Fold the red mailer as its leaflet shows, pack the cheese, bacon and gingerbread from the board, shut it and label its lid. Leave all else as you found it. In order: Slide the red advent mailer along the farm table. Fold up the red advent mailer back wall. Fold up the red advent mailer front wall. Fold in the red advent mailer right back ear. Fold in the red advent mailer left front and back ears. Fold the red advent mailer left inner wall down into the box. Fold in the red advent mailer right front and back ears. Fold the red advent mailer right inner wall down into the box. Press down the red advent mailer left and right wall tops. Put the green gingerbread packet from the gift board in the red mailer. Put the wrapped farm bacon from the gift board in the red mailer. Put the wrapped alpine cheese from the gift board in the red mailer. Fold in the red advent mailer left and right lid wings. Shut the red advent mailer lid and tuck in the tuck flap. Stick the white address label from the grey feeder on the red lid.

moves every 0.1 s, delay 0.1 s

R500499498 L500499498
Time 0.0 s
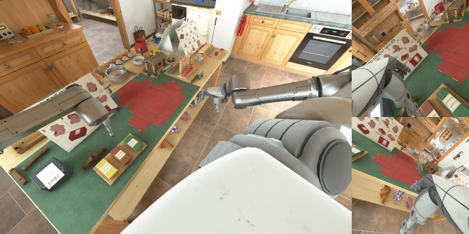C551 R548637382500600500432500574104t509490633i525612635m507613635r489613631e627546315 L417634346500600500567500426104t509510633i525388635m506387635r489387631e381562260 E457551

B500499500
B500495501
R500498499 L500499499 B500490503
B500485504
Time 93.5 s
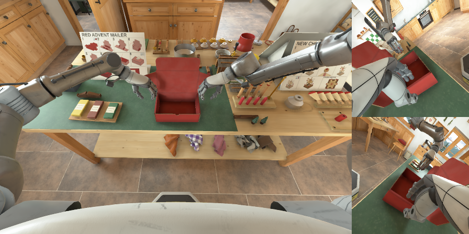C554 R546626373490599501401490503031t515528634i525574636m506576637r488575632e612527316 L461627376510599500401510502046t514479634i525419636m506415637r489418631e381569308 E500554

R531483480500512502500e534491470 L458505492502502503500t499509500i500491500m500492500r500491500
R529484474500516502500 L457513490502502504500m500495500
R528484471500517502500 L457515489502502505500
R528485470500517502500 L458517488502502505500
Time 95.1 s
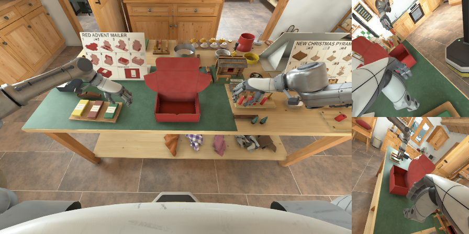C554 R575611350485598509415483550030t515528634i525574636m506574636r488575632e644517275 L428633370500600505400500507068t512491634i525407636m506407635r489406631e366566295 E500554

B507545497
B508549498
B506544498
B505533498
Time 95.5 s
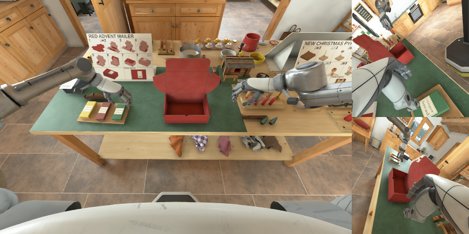C554 R574610351485599509415483550030t515528634i525574636m506574636r488575632e644517275 L427634370500600505400500507068t512491634i525407636m506407635r489406631e367566295 E500554

B502516499
hold
hold
hold
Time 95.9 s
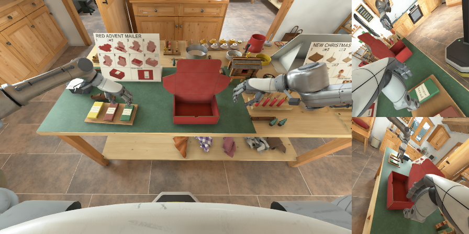C554 R576610350486599509415483550030t515528634i525574636m506574636r488575632e646517274 L429634370501600505400500507068t512491634i525407636m506407635r489406631e368566295 E500554

hold
hold
hold
hold
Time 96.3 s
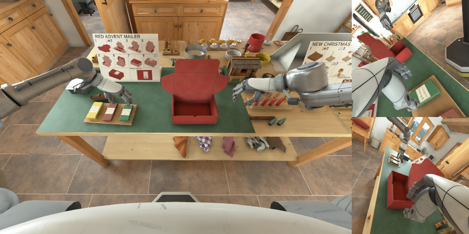C554 R575611350485599509415483550030t515528634i525574636m506574636r488575632e644517275 L428634370500600505400500507068t512491634i525407636m506407635r489406631e367566295 E500554

hold
L501517500m500501500r500501500
L501536500
L500541500
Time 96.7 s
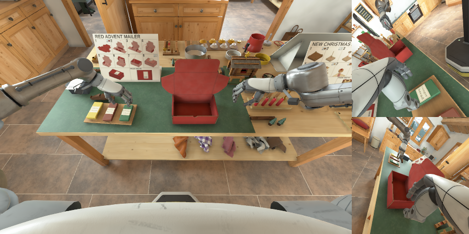C554 R575611350485599509415483550030t515528634i525574636m506574636r488575632e644517275 L428636371500600506400500507068t512491634i525407636m506407635r489406631e367567296 E500554

L500534500500501500500t500499500
L500528499
L500523498
L500513498
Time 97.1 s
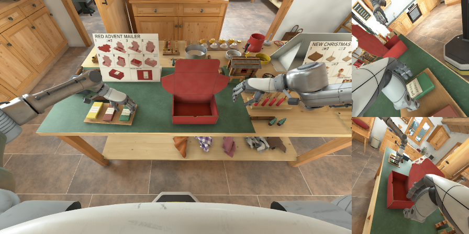C554 R575611350485599509415483550030t515528634i525574636m506574636r488575632e644517275 L428651371501600505400500508068t512491634i525407636m506407635r489407631e372576296 E500554

L500504499
hold
Lm500502500r500502500
Lt501496500i500504500m500505500r500505500
hold
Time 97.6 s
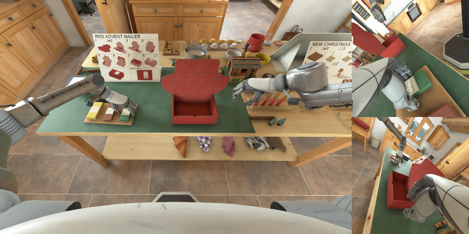C554 R575611350485599509415483550030t515528634i525574636m506574636r488575632e644517275 L428655371500600505400500508068t512491634i525407636m506408635r489407631e373578296 E500554

Li499499500m500505500r500505500
Lt501496500m500505500r500505500
Lm500505500r500505500
Lt501496500m500505500r500505500
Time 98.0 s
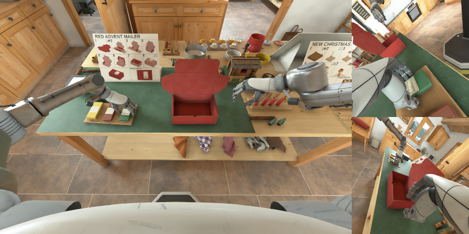C554 R575611350485599509415483550030t515528634i525574636m506574636r488575632e644517275 L428655371500600505400500508061t512487634i525407636m506414635r489413631e373578296 E500554

Lt500501500i500499500m500501500r500501500
Lt500494500i500503500m500501500
Lt501486498i500506500m500503499r500499500
Lt501481498i500509500m500504499r500501500
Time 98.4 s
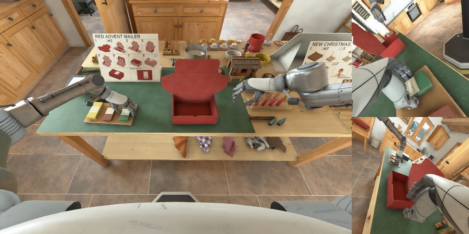C554 R575611350485599509415483550030t515528634i525574636m506574636r488575632e644517275 L428655371500600505400500508058t513485634i524407636m506416636r489416631e373578296 E500554

Lt501484498m500505499r500503499
L499496499t500485498i500511499m500510498r500505499
L499481499t500486498m500512498e496488502
L499463499t500485497i500506499m500513497
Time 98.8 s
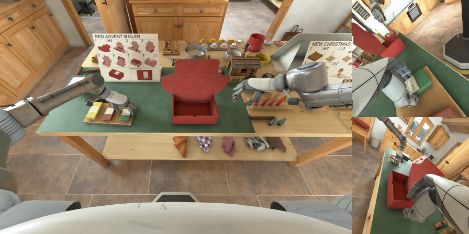C554 R575611350485599509415483550030t515528634i525574636m506574636r488575632e644517275 L428655371500600505400500508052t513481634i525412636m506414636r489414631e373578296 E500554

L502454499t500483497i500503500m500511498
L507456499500499500500t500482497i500502500
L519465500t500482497
L530474500500499500500t500483497
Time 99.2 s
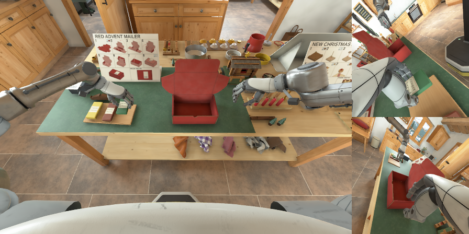C554 R575610350485599509415483550030t515528634i525574636m506574636r488575632e644517275 L430636371500600506400499507052t513482634i525414635m506415636r489416631e369569296 E500554

L542484500500498500500t500483497e512497516
L550490500500497499500t500483497
L554493500500497499500t500483497
L555494499t500483497
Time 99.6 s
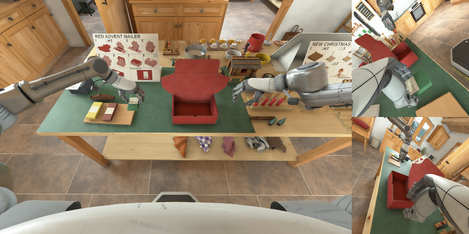C554 R575611350485599509415483550030t515528634i525574636m506574636r488575632e644517275 L449630371500600505400500504052t513482634i525414635m506415636r489416631e372567301 E500554

L555494500500498500500t500483497
L554496500t500483497
L554497500t500483497e531506523
L554499499t500483497
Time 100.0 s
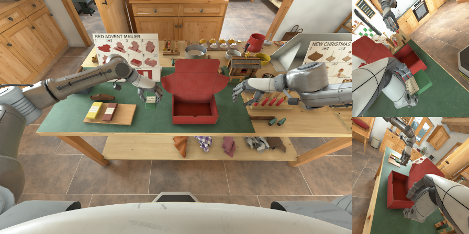C554 R575611350485599509415483550030t515528634i525574636m506574636r488575632e644517275 L472629371499600505400499502052t513482634i525414635m506415636r489416631e383571310 E500554

L553499500t500483497
L553499500501499499500t500483497
L554499499t499483497
L554499499t499483497
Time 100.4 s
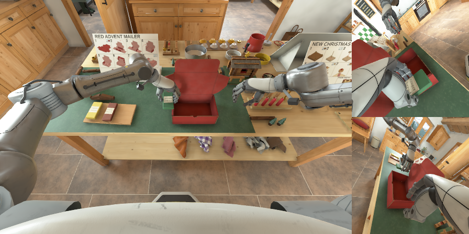C554 R575611350485599509415483550030t515528634i525574636m506574636r488575632e644517275 L492629371499600505400499501052t513482634i525414635m506415636r489416631e397573319 E500554

L553499500t499483497
L553499500t499483497
L553500500t499483497e547501514
L552501500t499483497e548500512
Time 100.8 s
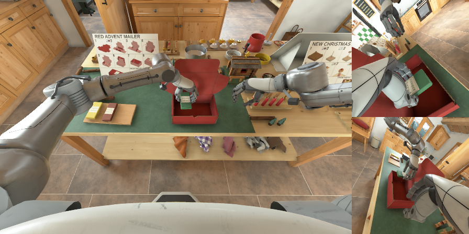C554 R575611350485599509415483550030t515528634i525574636m506574636r488575632e644517275 L517629371499600504400499501052t513482634i525414635m506415636r489416631e415576325 E500554

L549506500t499483497e548503508
L544510501t499483497
L527508500t499483497
L509502500t499483497
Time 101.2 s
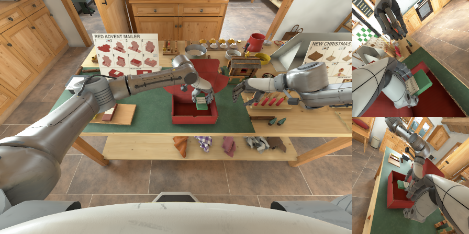C554 R575611350485599509415483550030t515528634i525574636m506574636r488575632e644517275 L537632371499600504400499501052t513482634i525414635m506415636r489416631e434576329 E500554

Lt499483497
L497499499t499483497
Lt499483497
Lt498483497
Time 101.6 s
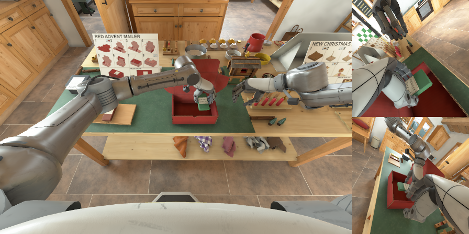C554 R575610350485599509415483550030t515528634i525574636m506574636r488575632e644517275 L538633372500600505400500501052t513482634i525414635m506415636r489416631e437577328 E500554

L499499499t498483497
L498499499t498483497
Lt498483497
L498499499t498483497
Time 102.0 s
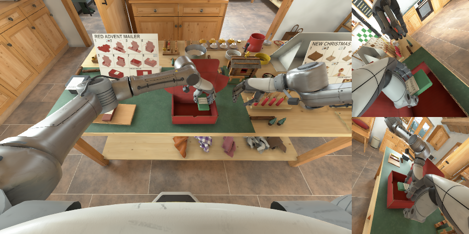C554 R575611350485599509415483550030t515528634i525574636m506574636r488575632e644517275 L538633372500600505400500501052t513482634i525414635m506415636r489416631e436577328 E500554

Lt498483497
Lt498483497i499503500
L499507499t498483497
L499521500t498483497
L499532500t498483497
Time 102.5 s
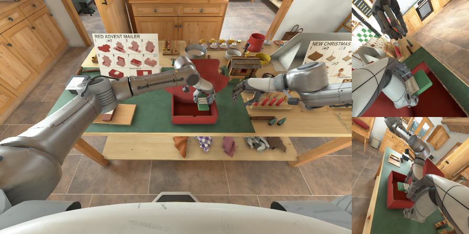C554 R575611350485599509415483550030t515528634i525574636m506574636r488575632e644517275 L538634372500600505400500501052t513482634i524414635m506415636r489416631e437578328 E500554

L498535500t498483497
L498534499t498483497
L499530499t497483497
L499523499t497483497
